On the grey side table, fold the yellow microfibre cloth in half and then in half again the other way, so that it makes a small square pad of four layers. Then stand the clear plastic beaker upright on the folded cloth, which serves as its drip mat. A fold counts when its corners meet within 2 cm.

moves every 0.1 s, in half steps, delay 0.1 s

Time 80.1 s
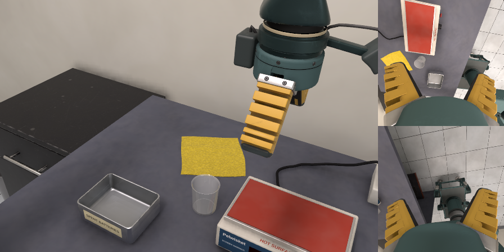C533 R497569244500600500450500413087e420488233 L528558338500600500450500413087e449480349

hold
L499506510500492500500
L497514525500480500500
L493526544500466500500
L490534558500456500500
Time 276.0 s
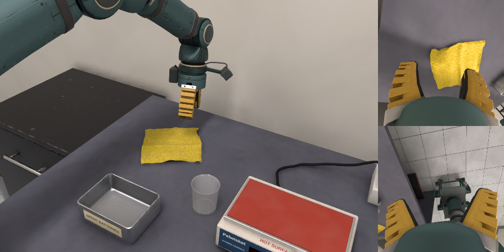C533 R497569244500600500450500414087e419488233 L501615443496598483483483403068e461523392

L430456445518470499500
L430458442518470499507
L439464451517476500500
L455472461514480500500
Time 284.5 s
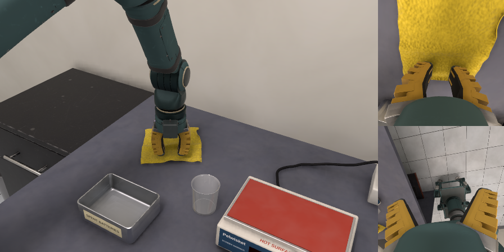C533 R497569244500600500450500414087e419488233 L493630418500600500600500502031e472513373

L501510501
L501510501
L500506500
hold
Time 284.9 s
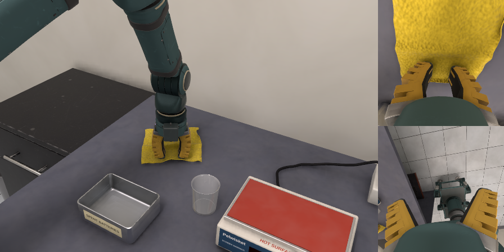C533 R497569244500600500450500414087e419488233 L493631419500600500600500503031e472514373

hold
L499504499499500501493
hold
L500504500
hold
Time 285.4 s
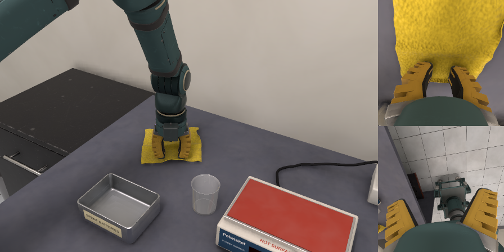C533 R497569244500600500450500414087e419488233 L493631418500600500600500503027e472514373

L500504500500500500494
hold
L499504499500500500494
hold
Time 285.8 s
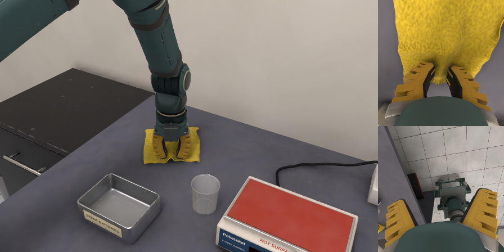C533 R497569244500600500450500414087e419488233 L493631419500600500600500503019e472514373

hold
L500504500500500500494
hold
L500504500500500500493
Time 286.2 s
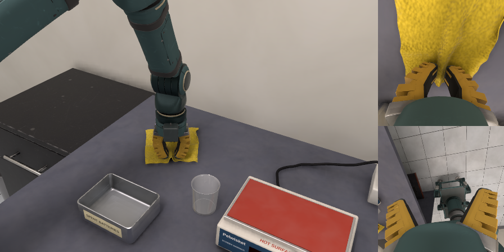C533 R497569244500600500450500414087e419488233 L493631418500600500600500503014e472514373

L499504499500500500493
L499504499
hold
L500504500
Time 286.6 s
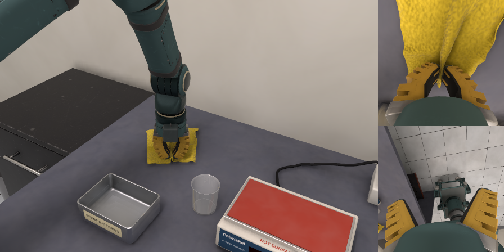C533 R497569244500600500450500414087e419488233 L493631418501600500600499503006e472514373

hold
hold
L500496500499500501509
L500488500499500501525
L500484500
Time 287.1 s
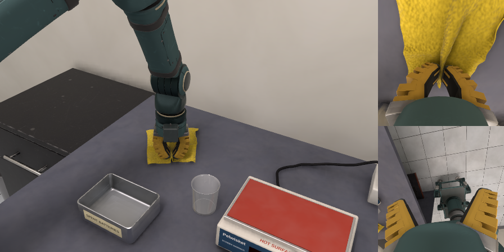C533 R497569244500600500450500414087e419488233 L493631418500600500600500503007e472514373

L499486501500500500539
L500490511
L500494523500500500521
L499498535
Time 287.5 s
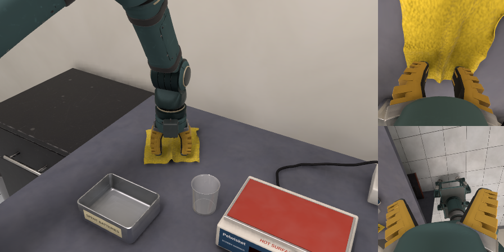C533 R497569244500600500450500414087e419488233 L493628420500600500600500503052e471513373

L500502542
L502508541
L502510533
L499510518
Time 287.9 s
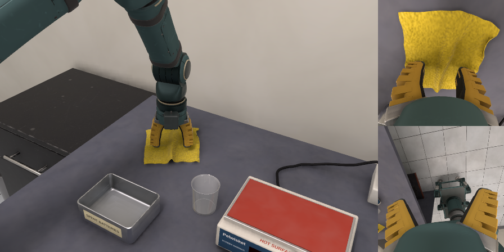C533 R497569244500600500450500414087e419488233 L493629428500600499600500503053e471517377

L500510506
L500510500
L500510500
hold
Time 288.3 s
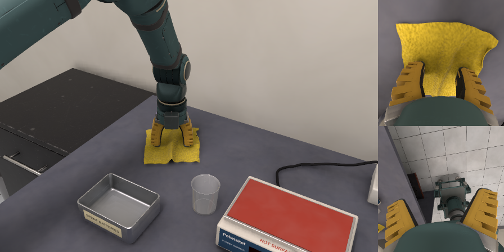C533 R497569244500600500450500414087e419488233 L493631429500600500600500503053e472519378

hold
hold
L500504500500500500493
hold
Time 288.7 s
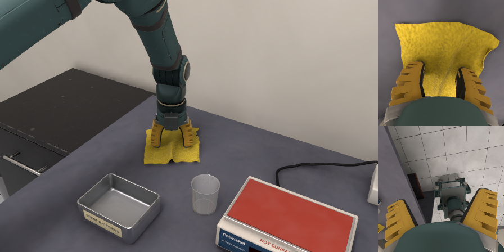C533 R497569244500600500450500414087e419488233 L493631430500600500600500503053e472519378

hold
L500502500500500500504
L501504499500500500505
L501504499500502500509
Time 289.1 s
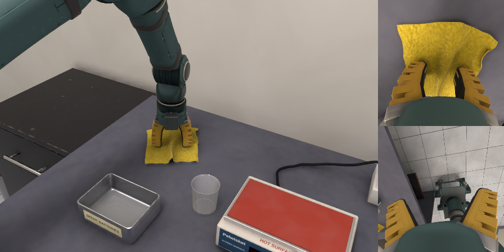C533 R497569244500600500450500414087e419488233 L493631430500600500600500503048e472519378

L501504499500502500504
L500504500500500500500
hold
hold
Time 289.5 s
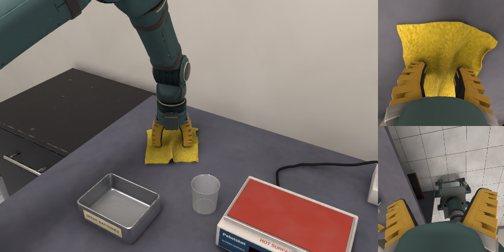C533 R497569244500600500450500414087e419488233 L493631430500600500600500503047e472519378

hold
hold
L500504497500500500504
hold
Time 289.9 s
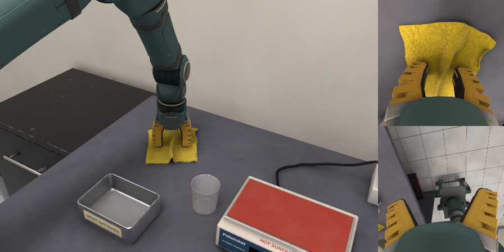C533 R497569244500600500450500414087e419488233 L493631430500600500600500503040e472519378

hold
L500504500500500500492
hold
L500504500500500500495
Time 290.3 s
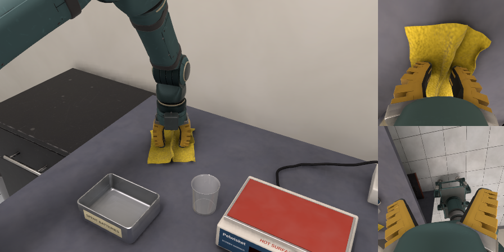C533 R497569244500600500450500414087e419488233 L493631429500600500600500503034e472519378

hold
hold
hold
L500504500500500500493
hold
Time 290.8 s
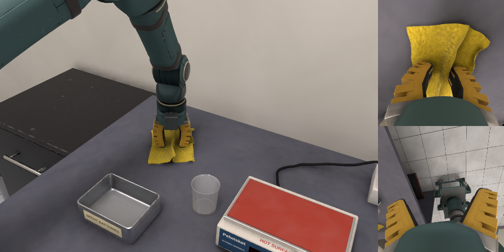C533 R497569244500600500450500414087e419488233 L493631430500600500600500503027e472519378

hold
hold
L501504499500500500494
hold
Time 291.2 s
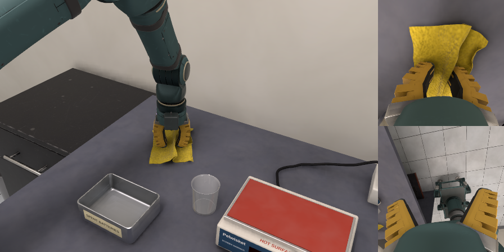C533 R497569244500600500450500414087e419488233 L493631430500600500600500503022e472519378

hold
hold
L500504500499502501494
hold
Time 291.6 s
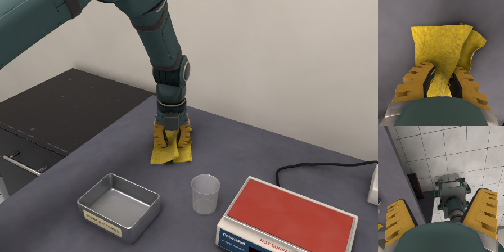C533 R497569244500600500450500414087e419488233 L493631429500600500600500503018e472519378

L500504500500500500500
hold
L499504499500500500494
hold
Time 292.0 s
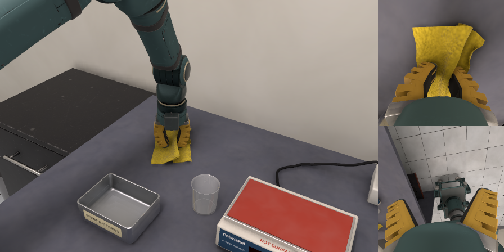C533 R497569244500600500450500414087e419488233 L493631430500600500600500502014e472519378

hold
hold
L500504500500500500493
L500506500500500500493
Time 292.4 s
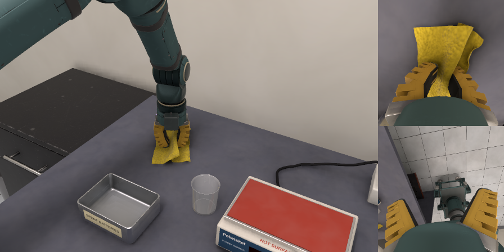C533 R497569244500600500450500414087e419488233 L493631429500600500600500502009e472519378

hold
hold
hold
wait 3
L500494500
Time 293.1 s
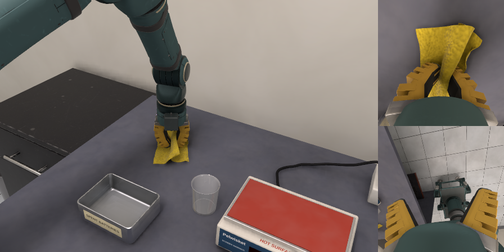C533 R497569244500600500450500414087e419488233 L493632429500600500600500502006e472519378

L500482500
L503472500
L504466499
L508460500
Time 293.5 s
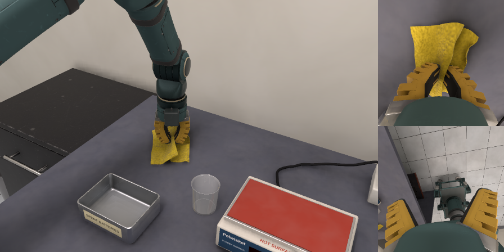C533 R497569244500600500450500414087e419488233 L493627429500600500600500502006e471516377

L511454500
L517454500500500500494
L523456500
L527462501
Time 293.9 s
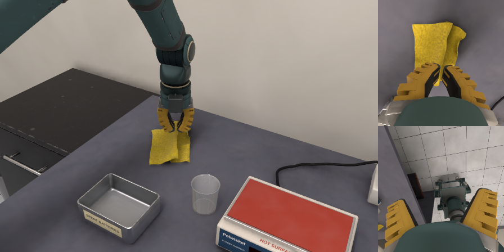C533 R497569244500600500450500414087e419488233 L496617429500600500600500502002e470511374

L527470501
L518482501
hold
hold
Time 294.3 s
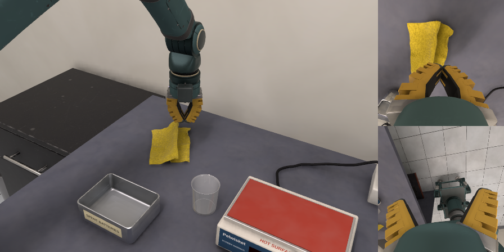C533 R497569244500600500450500414087e419488233 L500613430500600500600500502000e470510372

hold
L492512500500500500514
L480524500500500500534
L470534502
L467538502500500500540
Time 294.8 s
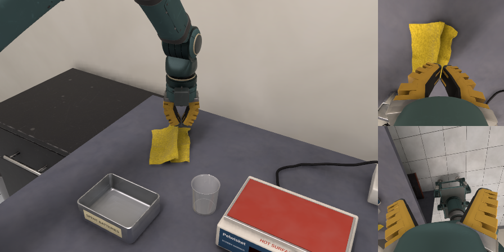C533 R497569244500600500450500414087e419488233 L497617430500600500600500502023e470511374

L472538500500500500523
L477538500
L489536500
L496536499
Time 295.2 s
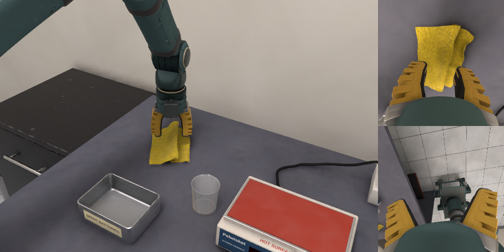C533 R497569244500600500450500414087e419488233 L492625430500600500600500502048e470514377

L500534500
L499530501
L500518500
hold
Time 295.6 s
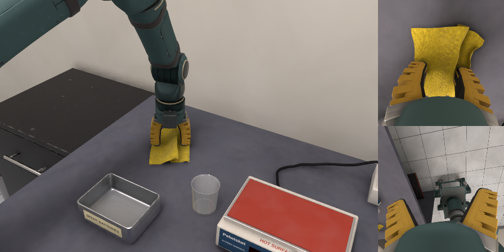C533 R497569245500600500450500414087e419488233 L492631430500600500600500503048e471518378

hold
L500500500500500500490
L500500500500500500490
L500500500500500500490
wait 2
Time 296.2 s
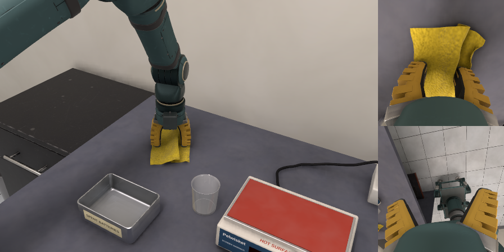C533 R497569244500600500450500414087e419488233 L492631430500600500600500502045e471518378

hold
L500500500500500500494
hold
hold
hold
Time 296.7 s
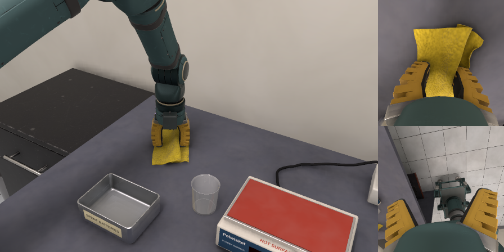C533 R497569244500600500450500414087e419488233 L492631430500600500600500502039e471518378

L500500500500500500492
hold
L500500500500500500493
hold
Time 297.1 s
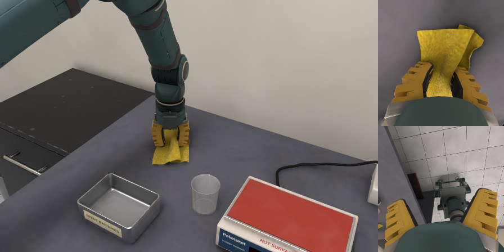C533 R497569244500600500450500414087e419488233 L492631430500600500600500502029e471518378

L500500500500500500494
hold
L500500500500500500493
hold
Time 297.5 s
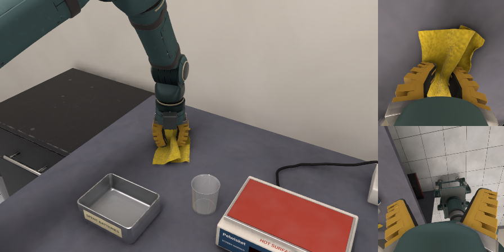C533 R497569244500600500450500414087e419488233 L492631430500600500600500502016e471518378

L500502500500500500493
L500502500500500500493
L500502500
hold
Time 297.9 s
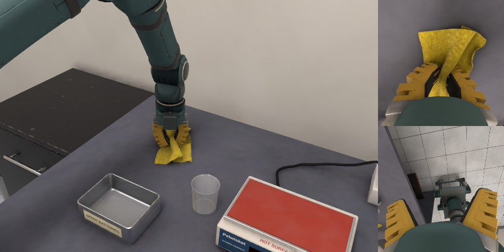C533 R497569244500600500450500414087e419488233 L492631430500600500600500502007e471518378

hold
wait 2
L500502500500500500508
hold
hold
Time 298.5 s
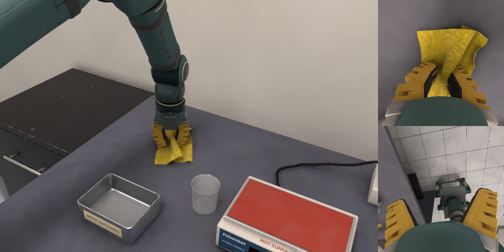C533 R497569244500600500450500414087e419488233 L492631430500600500600500503016e471519378

hold
L500502500500500500506
hold
hold
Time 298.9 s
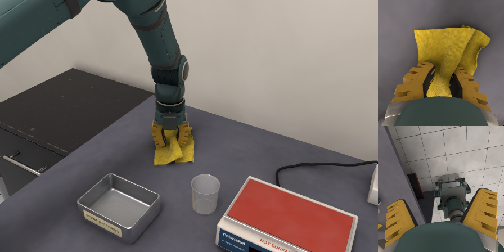C533 R497569244500600500450500414087e419488233 L492631430500600500600500503023e471518378

hold
L500502500500500500507
hold
hold
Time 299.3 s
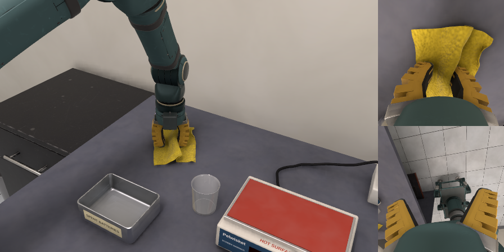C533 R497569244500600500450500414087e419488233 L492631430500600500600500503032e471518378

hold
L500502500500500500506
hold
hold
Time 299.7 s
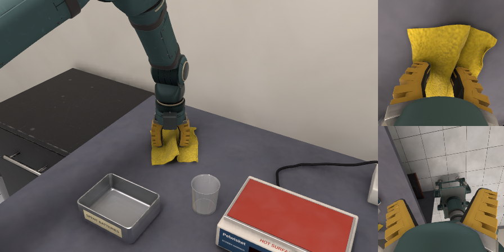C533 R497569244500600500450500414087e419488233 L492631430500600500600500503040e471518378

hold
L500504500499500501505
hold
L500502500500500500500
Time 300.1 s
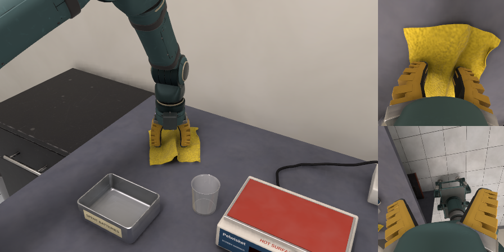C533 R497569244500600500450500414087e419488233 L492631430500600500600500503047e471519378

hold
hold
L500498500
L500496500
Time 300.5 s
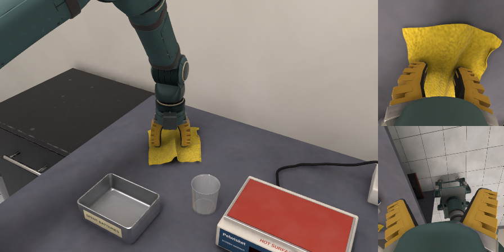C533 R497569244500600500450500414087e419488233 L492631430500600500600500503047e471518378

hold
hold
hold
L506498500
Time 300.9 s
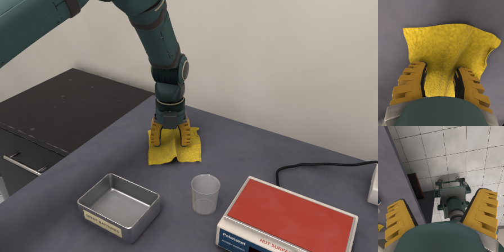C533 R497569244500600500450500414087e419488233 L492631430500600500600500503047e471518378

L511496500500500500495
L514496500
L514500500
L508504500
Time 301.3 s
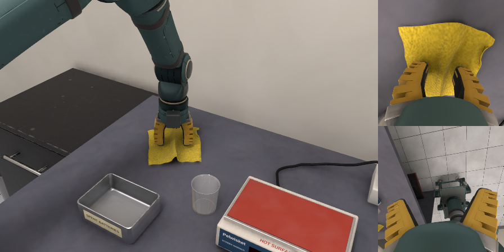C533 R497569244500600500450500414087e419488233 L494630430500600500600500502044e472518378

L503508500
L500508500
L500508500
hold
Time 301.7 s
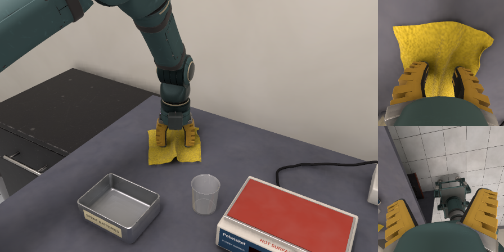C533 R497569244500600500450500414087e419488233 L495631430500600500600500503044e473520378

hold
L500506500500500500493
hold
L500504500500500500492
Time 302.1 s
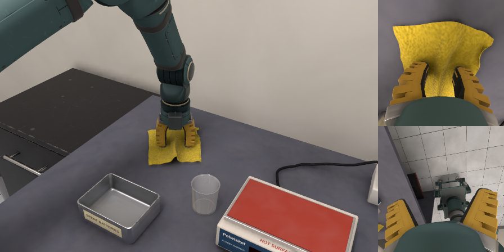C533 R497569244500600500450500414087e419488233 L495631430500600500600500503039e473520378

hold
L500506500500500500494
hold
L500506500499500501494
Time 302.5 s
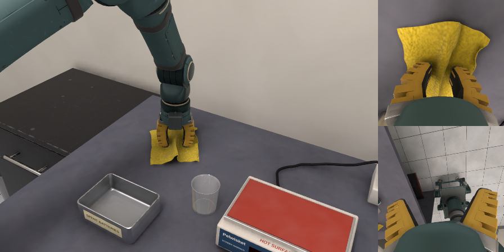C533 R497569244500600500450500414087e419488233 L495631430500600500600500502033e472520378

hold
hold
hold
L499506499500500500494
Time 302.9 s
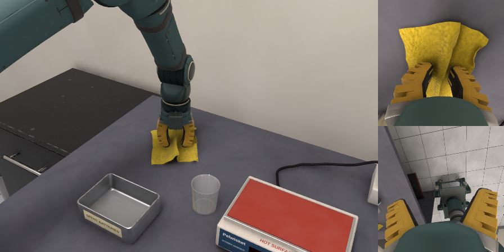C533 R497569244500600500450500414087e419488233 L495631430500600500600500502029e473520378

hold
hold
hold
L500506500500500500494
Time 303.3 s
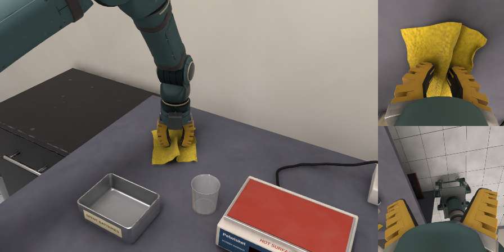C533 R497569244500600500450500414087e419488233 L495631430500600500600500502025e473520378

hold
hold
hold
L500504500500500500494
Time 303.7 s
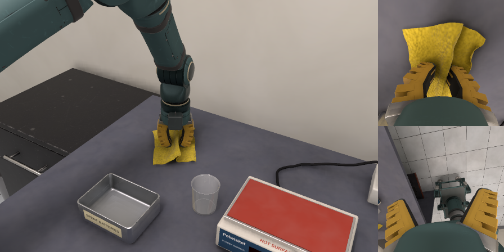C533 R497569244500600500450500414087e419488233 L495631430500600500600500502021e473520378

hold
hold
L499506499
L499506499499500501494
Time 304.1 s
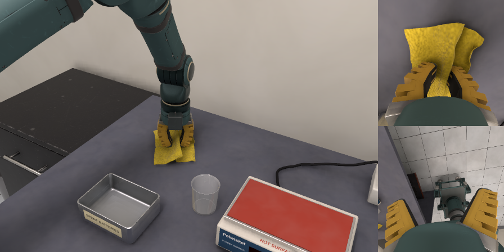C533 R497569244500600500450500414087e419488233 L495631430500600500600500502017e473520378

hold
hold
hold
L500506500500500500493
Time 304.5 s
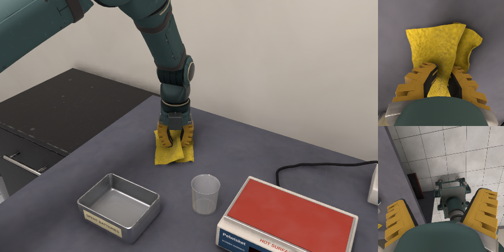C533 R497569244500600500450500414087e419488233 L495631430500600500600500502013e473520378

L500506500500500500493
hold
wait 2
L500502500
L500500500
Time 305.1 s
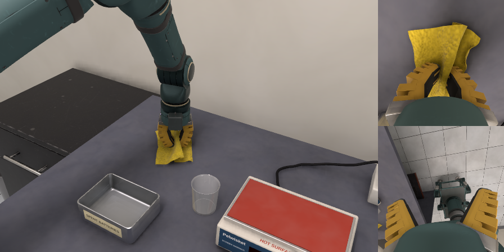C533 R497569244500600500450500414087e419488233 L495632430500600500600500502006e473520378

L500498500
L500494500
L500490500
L500490500
